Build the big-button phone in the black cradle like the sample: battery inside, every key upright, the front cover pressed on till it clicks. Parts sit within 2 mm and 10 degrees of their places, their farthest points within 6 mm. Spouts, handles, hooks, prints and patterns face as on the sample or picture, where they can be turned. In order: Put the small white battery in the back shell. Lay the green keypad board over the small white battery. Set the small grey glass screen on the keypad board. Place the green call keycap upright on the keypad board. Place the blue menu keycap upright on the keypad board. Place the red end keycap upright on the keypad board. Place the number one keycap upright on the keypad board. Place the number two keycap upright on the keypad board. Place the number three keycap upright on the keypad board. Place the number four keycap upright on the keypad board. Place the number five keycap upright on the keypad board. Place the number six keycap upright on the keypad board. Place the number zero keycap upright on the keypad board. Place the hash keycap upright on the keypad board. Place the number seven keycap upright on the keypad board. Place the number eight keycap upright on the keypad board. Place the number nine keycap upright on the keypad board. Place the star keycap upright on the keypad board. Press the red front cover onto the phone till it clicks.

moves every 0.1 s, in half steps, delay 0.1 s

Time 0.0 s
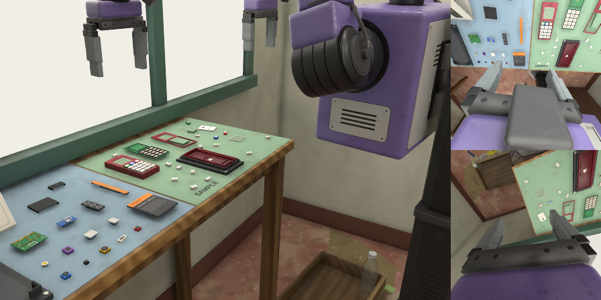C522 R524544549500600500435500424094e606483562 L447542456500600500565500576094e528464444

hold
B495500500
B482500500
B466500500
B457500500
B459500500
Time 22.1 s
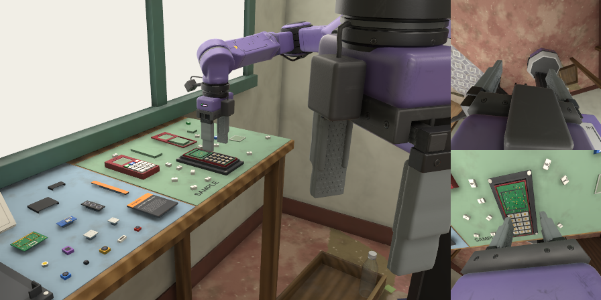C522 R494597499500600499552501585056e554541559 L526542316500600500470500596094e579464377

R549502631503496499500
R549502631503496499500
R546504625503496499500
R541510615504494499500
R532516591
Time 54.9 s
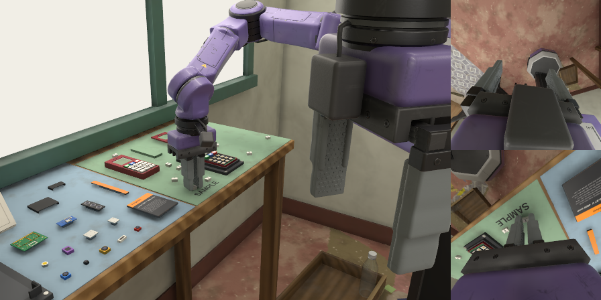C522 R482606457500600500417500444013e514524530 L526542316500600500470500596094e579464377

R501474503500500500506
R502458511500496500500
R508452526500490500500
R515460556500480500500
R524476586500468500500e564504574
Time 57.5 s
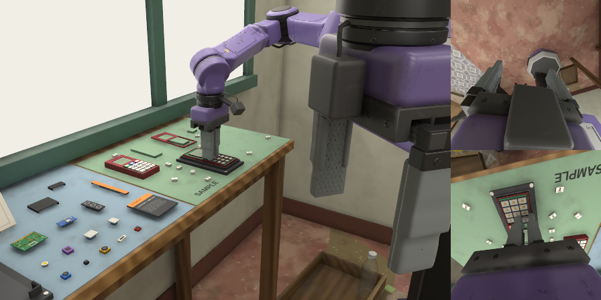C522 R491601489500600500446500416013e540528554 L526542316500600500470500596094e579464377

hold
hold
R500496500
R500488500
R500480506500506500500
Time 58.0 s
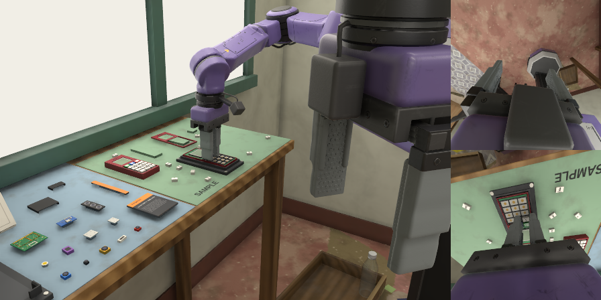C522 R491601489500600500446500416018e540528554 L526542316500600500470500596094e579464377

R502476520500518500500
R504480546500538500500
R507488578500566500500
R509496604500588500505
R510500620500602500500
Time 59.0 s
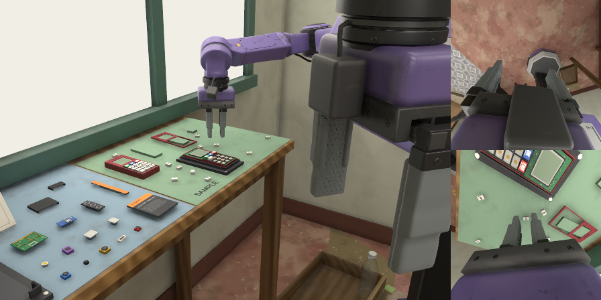C522 R494599520500600500400500493023e566540562 L526542316500600500470500596094e579464377

R499516510502508501500
R499510502
hold
hold
hold
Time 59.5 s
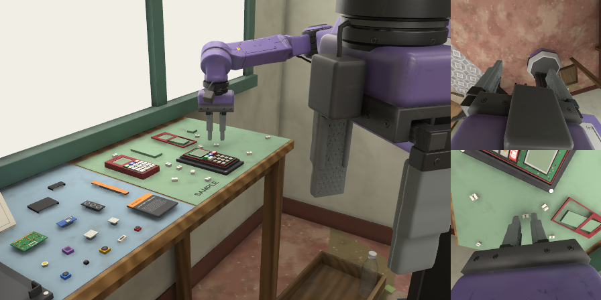C522 R494602523500600500400500499023e568541562 L526542316500600500470500596094e579464377

R500508500500498500500
R501516498
R503522499
R502522501
R500516500
R500508500
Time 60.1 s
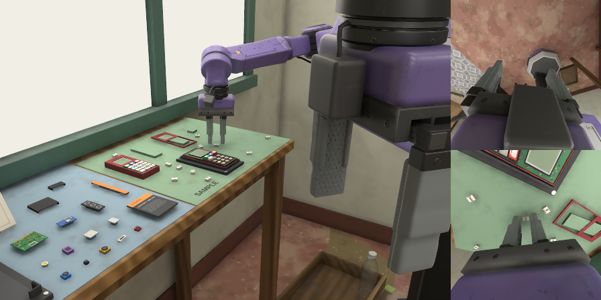C522 R494605522500600500400500499023e567541562 L526542316500600500470500596094e579464377

hold
hold
R500500500500500500487
hold
hold
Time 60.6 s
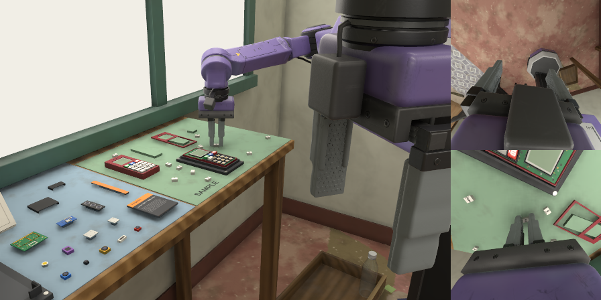C522 R494606522500600500400500499013e567541562 L526542316500600500470500596094e579464377

hold
R500498500
R500486500500500500497
R501472498500502500506
R500458494500512500500
R501450485500530500500
R500460470500558500500
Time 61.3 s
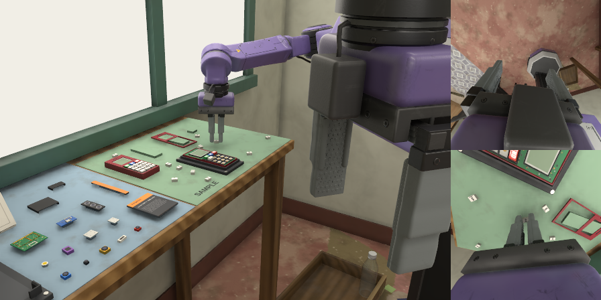C522 R494602522500600500400500501013e567541562 L526542316500600500470500596094e579464377

R500476456500584500500
R499492447500604500500
R500498445500612500500
R500500445497614501500
R500500443497616501500
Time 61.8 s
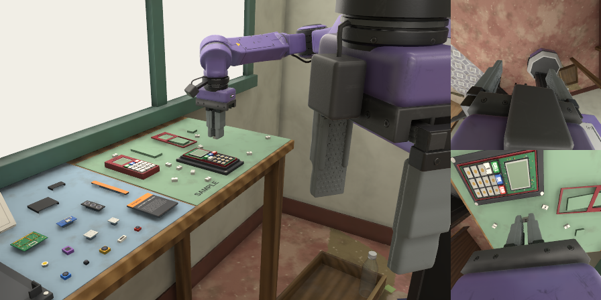C522 R494597513500600501418500558013e562540561 L526542316500600500470500596094e579464377

R500500443499616502500
R500500443500616500500
R500500443500616500500
R500500445498616499500
R501502448497608501500
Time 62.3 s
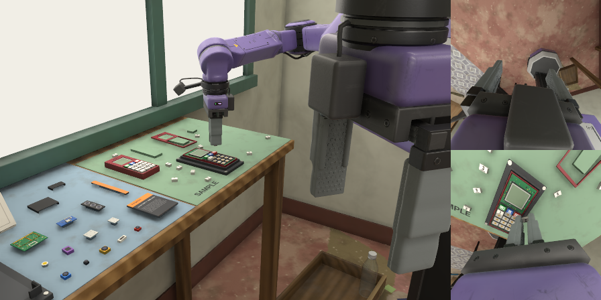C522 R493597501500600501491499600013e553536559 L526542316500600500470500596094e579464377

R501504454499596502500
R501508466500568500500
R500510481500540500500
hold
R501506498
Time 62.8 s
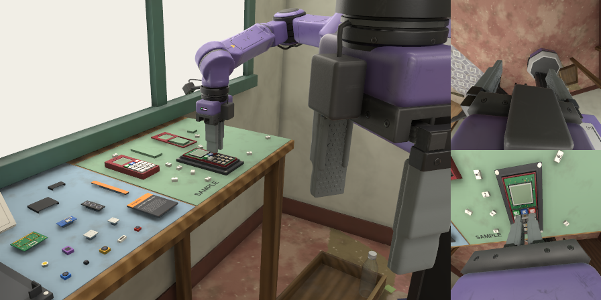C522 R493599492500600501551499586013e545529557 L526542316500600500470500596094e579464377

R500504500
hold
hold
hold
hold
R500502500
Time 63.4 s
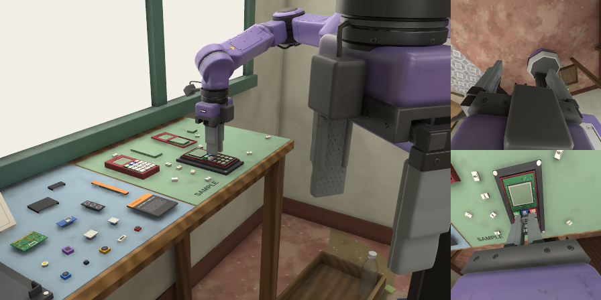C522 R493600492500600500553500585013e545529557 L526542316500600500470500596094e579464377

R500506500
R500510500
R500510500
R500508500
hold
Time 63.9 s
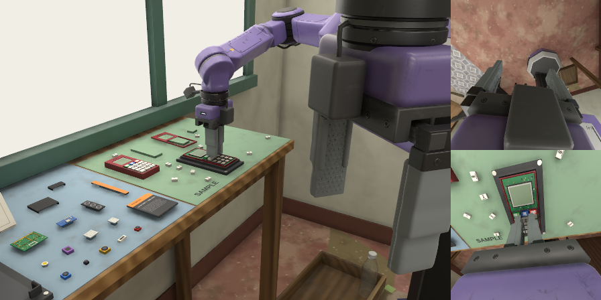C522 R493601492500600500553500585013e544529556 L526542316500600500470500596094e579464377

hold
hold
R500498500500500500510
R500498500500500500505
hold
R500500500
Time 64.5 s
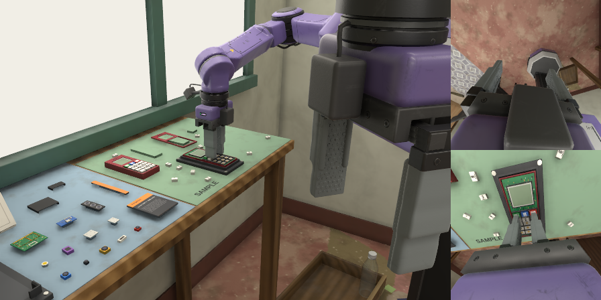C522 R493601492500600500553500585021e544529556 L526542316500600500470500596094e579464377

hold
R500492500
R498484499
R487478496
R472478488
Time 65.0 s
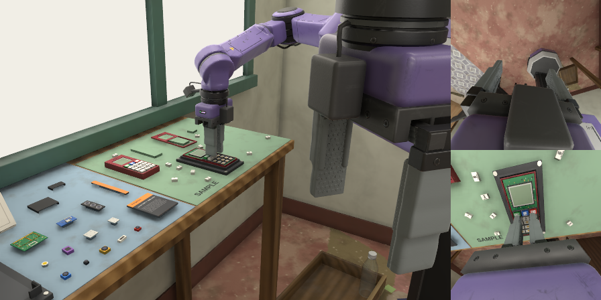C522 R493600492500600500553500585018e544529556 L526542316500600500470500596094e579464377

R442486478500498500500e445452469
R416494467500496500505e424444451
R405506463500494500500
R409514463498494499500
R436518472
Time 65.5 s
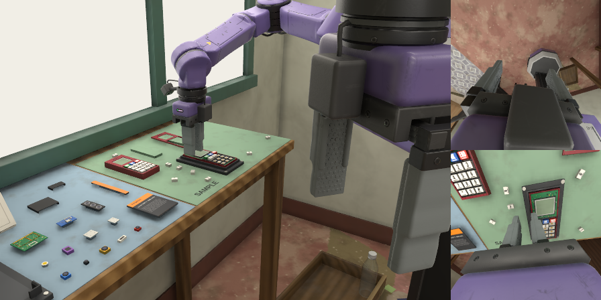C522 R478598487500600501551499586023e533520549 L526542316500600500470500596094e579464377

R463520483
R487518494
R496512499
hold
hold
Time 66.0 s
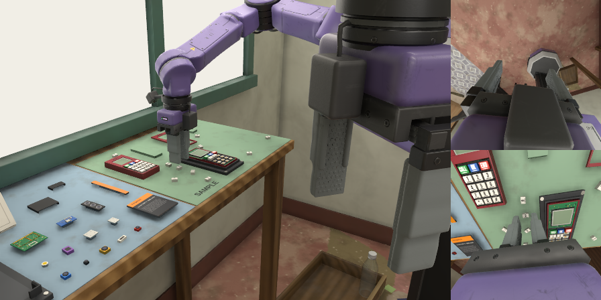C522 R472602484500600500550500586023e525518542 L526542316500600500470500596094e578464377

R500502500
hold
hold
R500508500
R500516500500502500500
R500522500
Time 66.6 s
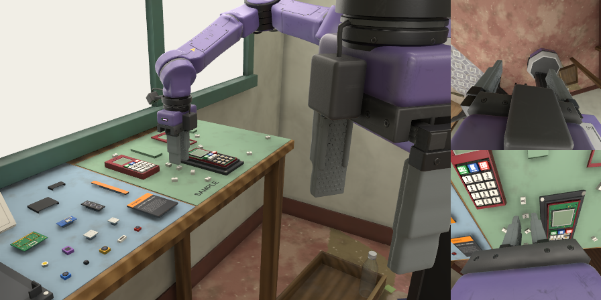C522 R472602484500600500550500586023e525518542 L526542316500600500470500596094e578464377

R500524500
R500516500500502500500
R500508500
hold
hold
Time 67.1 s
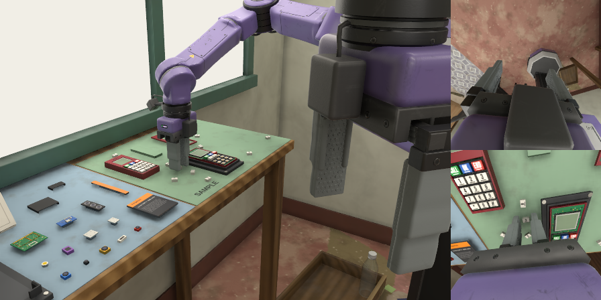C522 R472606484500600500552500586023e524519541 L526542316500600500470500596094e578464377

hold
R500500500500500500487
hold
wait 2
R500492500500500500497
R500478500500500500506
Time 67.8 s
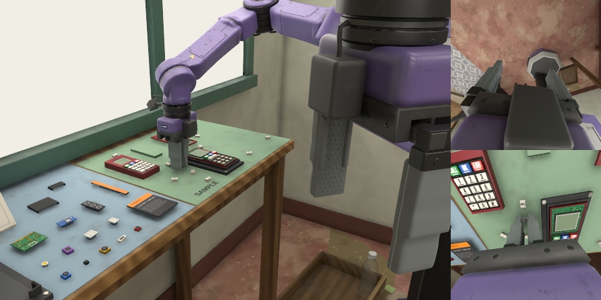C522 R472606484500600500552500586013e524519541 L526542316500600500470500596094e578464377

R509462505
R523450512
R549454525502502501500
R579470542
R599488550
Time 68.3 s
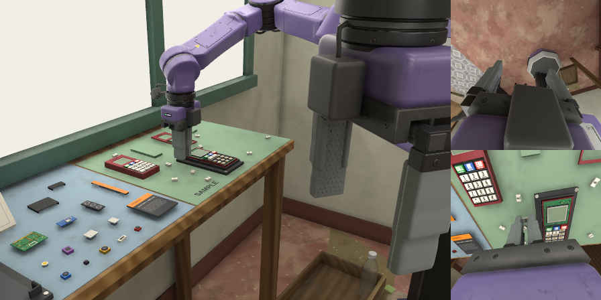C522 R475599486500600500552500585013e529518546 L526542316500600500470500596094e578464377

R605500552501502498500
R586506540
R557510526501502498500
R530512512
R511510504
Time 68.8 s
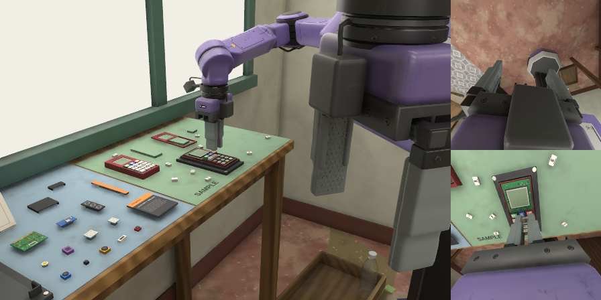C522 R495598495500600500553500585013e550534558 L526542316500600500470500596094e578464377

R504508501
hold
hold
hold
hold
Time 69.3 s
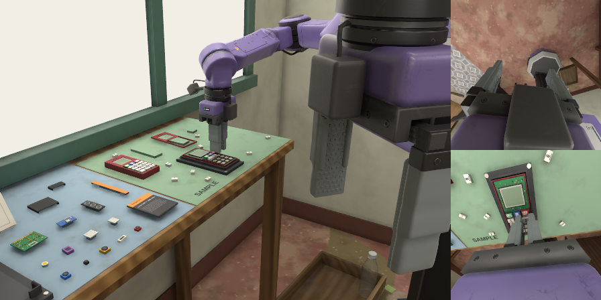C522 R495600496500600500553500585013e550534558 L526542316500600500470500596094e578464377

R500504500
R499506502
R501510503
R500510500
hold
hold
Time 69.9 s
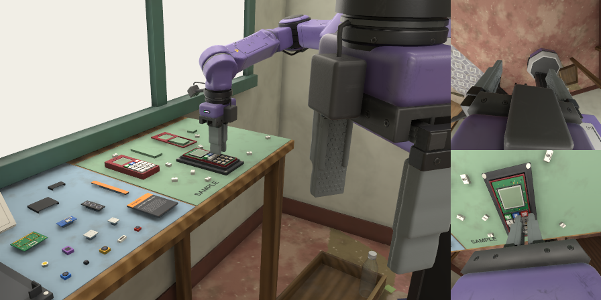C522 R496601496500600500553500585013e550534558 L526542316500600500470500596094e578464377

R500500500
hold
hold
R500500500500500500510
R500500500500500500505
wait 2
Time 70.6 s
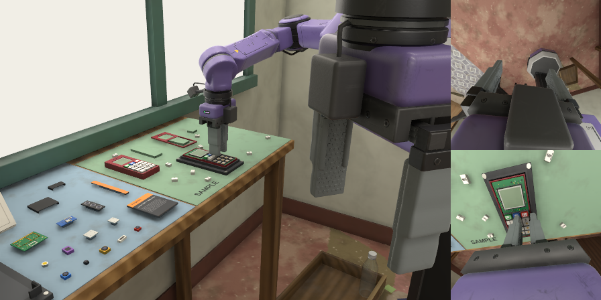C522 R495601496500600500553500585018e550534558 L526542316500600500470500596094e578464377

R500494500
R500486500
R499480491500502500500
R496478473
R490482444500502500500
R482490409500504500500
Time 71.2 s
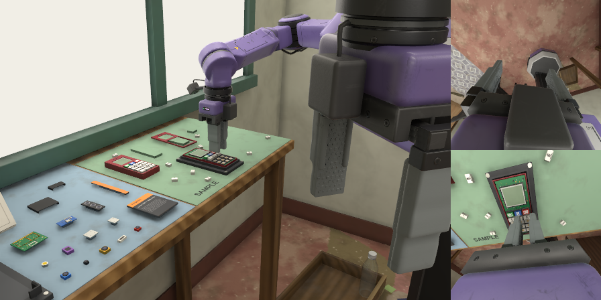C522 R495598493500600500554500584018e546530557 L526542316500600500470500596094e578464377

R477500387500506500505
R478508378500506500500
R482516397
R490522429
R496522463496502501500
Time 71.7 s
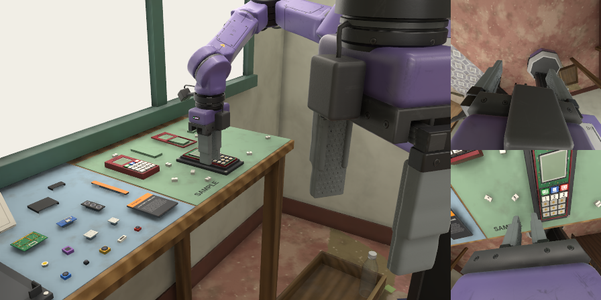C522 R491599473500600502557499582023e526515543 L525542316500600500470500596094e578464377

R499518485
R499510496
hold
hold
hold
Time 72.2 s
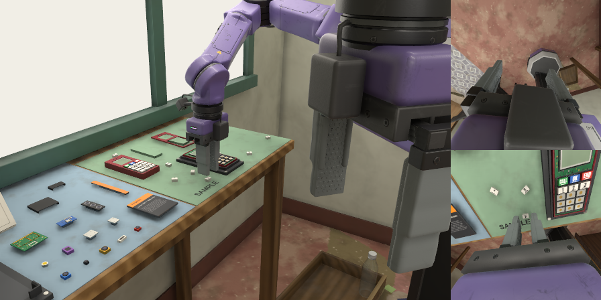C522 R490602468500600500557500582023e522515539 L526542316500600500470500596094e578464377

hold
R500508500500504500500
R501516498500506500500
R501524498
R500524500
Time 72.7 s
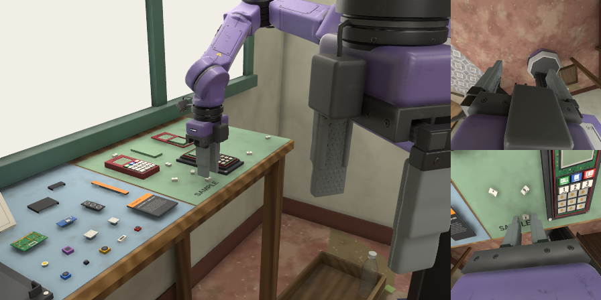C522 R490604468500600500559500581023e522515538 L526542316500600500470500596094e578464377

R500516500
R500508500
hold
hold
hold
R500500500500500500487
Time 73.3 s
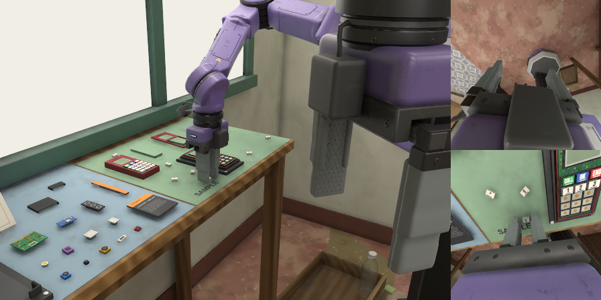C522 R490606468500600500560500580023e521516538 L526542316500600500470500596094e578464377

hold
hold
hold
R500492500500500500497
R500478500500500500506
R502462501500494500500
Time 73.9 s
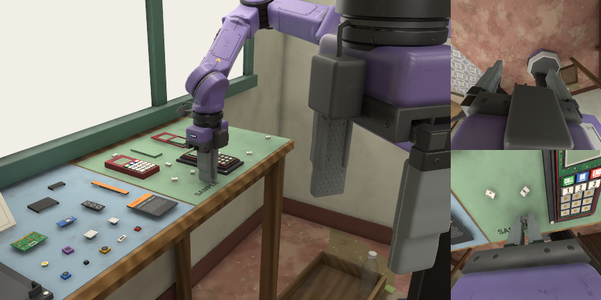C522 R490606468500600500560500580013e521516538 L526542316500600500470500596094e578464377

R501452504500480500500
R501454509500456500500
R503470516502426501500
R504486520502404501500e518500517
R505496523503392499500
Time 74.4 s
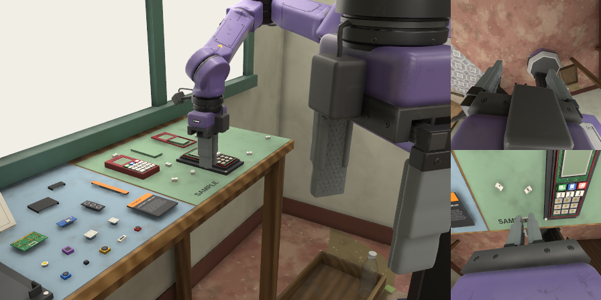C522 R490598469500600500540501592013e524513540 L526542316500600500470500596094e578464377

R505498523501386498500
R505498523500384500500
R504500525500384500500
R504500525500384500500
R504500525500384500500
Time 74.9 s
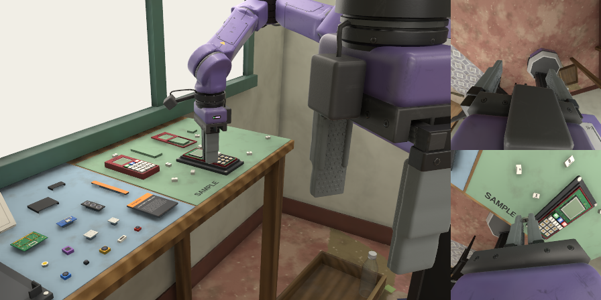C522 R491597475500600500450500587013e529514545 L526542316500600500470500596094e579464377

R505500523500384500500
R505500523502384501500
R505500523502382501500
R504500525500382500500
R504500525501384498500
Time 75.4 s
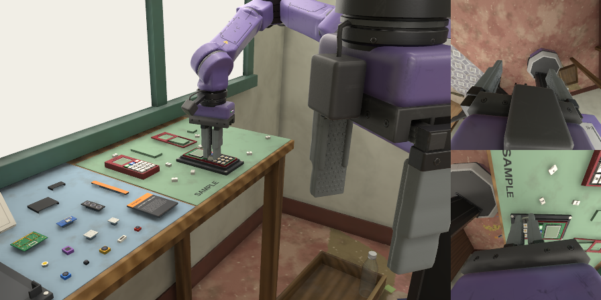C522 R492597479500600500403500526013e533514548 L526542316500600500470500596094e579464377

R504500525500384500500
R505500523500384500500
R505500523500388500500
R506502521502396501500
R503506516502418501500
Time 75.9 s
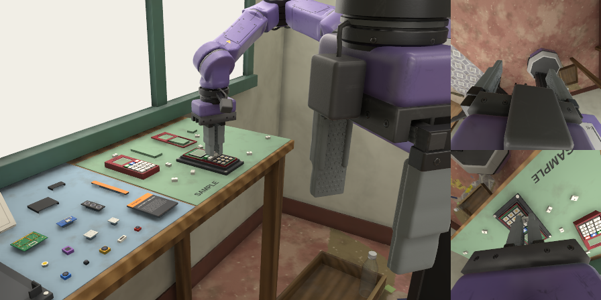C522 R493597485500600499418500443013e538516551 L526542316500600500470500596094e579464377

R503510510502446501500
R501512504
R499510502500490500500
hold
hold
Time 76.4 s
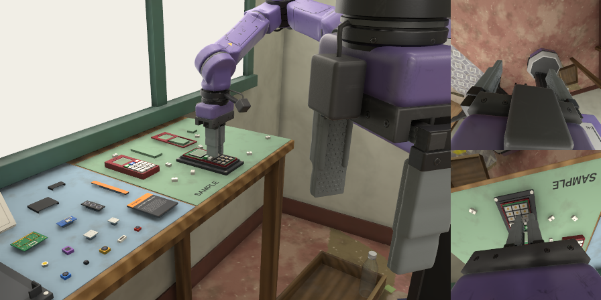C522 R494599487500600500446500416013e539517552 L526542316500600500470500596094e579464377

hold
R500504500
R500508500
R500510500
R500510500
hold
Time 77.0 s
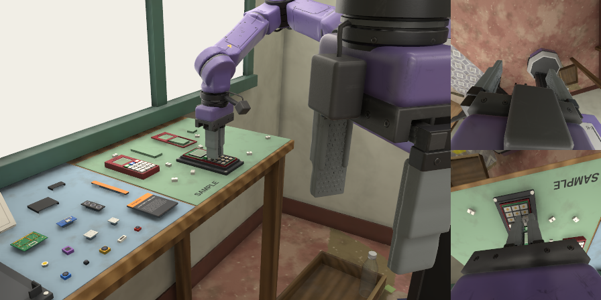C522 R494601487500600500446500416013e538517552 L526542316500600500470500596094e579464377

hold
hold
R500500500500500500510
R500500500500500500505
hold
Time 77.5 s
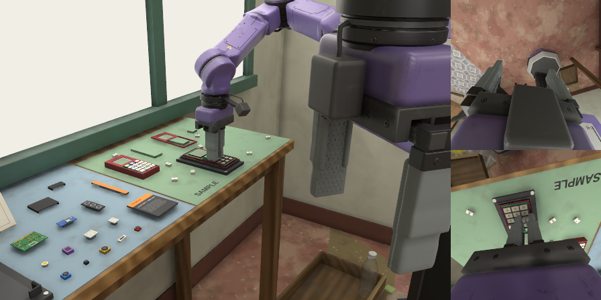C522 R494601487500600500446500416021e538517552 L526542316500600500470500596094e579464377

hold
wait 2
R500494500 L500496500
R500482500e500486500 L500482500e500482500
R500464500e500468500 L500464500e500464500
R500450500e500454500 L500448500e500450500
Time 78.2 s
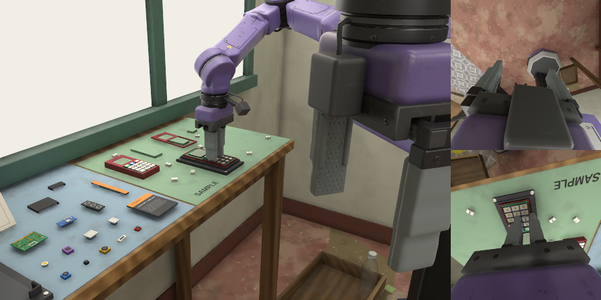C522 R494600487500600500446500416018e538515552 L525540316500600500470500596094e579462377

R502444501e500450500 L502444501e502446501
R502448501e500448500 L500448500e500448500
R500462500e496456499 L500462500e498456499
hold
hold
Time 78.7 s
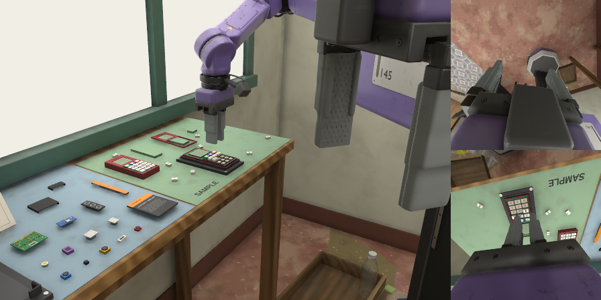C522 R494590487500600500446500416018e538506552 L526530316500600500470500596094e579453377

hold
hold
hold
R511500510500510500505
R522504522500522500500
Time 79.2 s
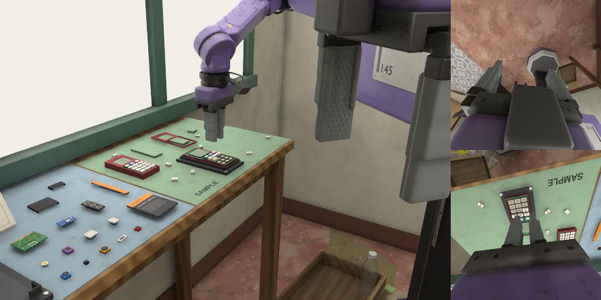C522 R494589487500600500446500416019e538505552 L526529316500600500470500596094e579452377

R536508531500534500500e571628541
R543512536500542500500
R549512542501550498500
R558518553501562498500
R570526568503576499500
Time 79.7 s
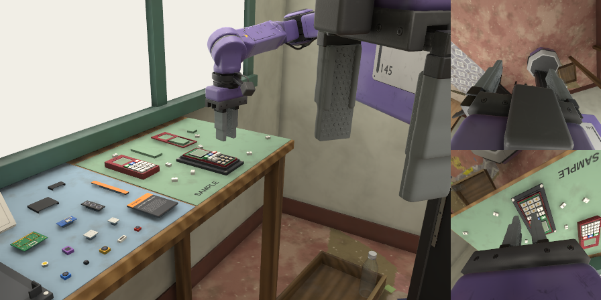C522 R503591495500600499422499438023e558535559 L526529316500600500470500596094e579452377

R576534574503580499500
R571540571503574499500e642556480
R553540554503554499500e606536479
R531536532503532499500e563522483
R514528515
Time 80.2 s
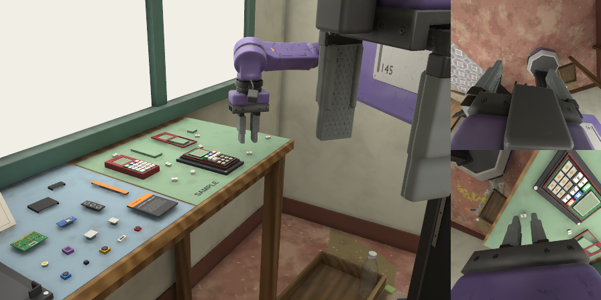C522 R515598507500600499402500479023e582547556 L526529316500600500470500596094e579452377

R505518504502506501500
R502510501502502501500
hold
hold
hold
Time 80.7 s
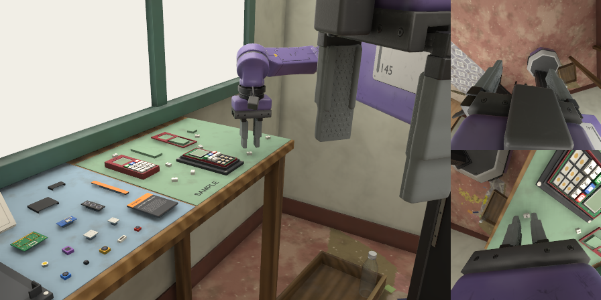C522 R517602508500600500402500483023e586548555 L526529316500600500470500596094e579452377

R497502501
R497510501
R497518501
R500522500
R500524500
R500516500
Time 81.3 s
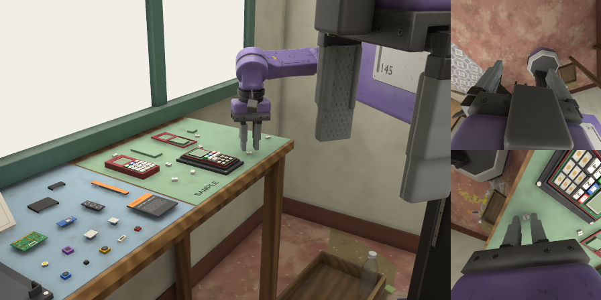C522 R516604508500600500402500483023e586548555 L526529316500600500470500596094e579452377

hold
hold
hold
R500500500500500500487
hold
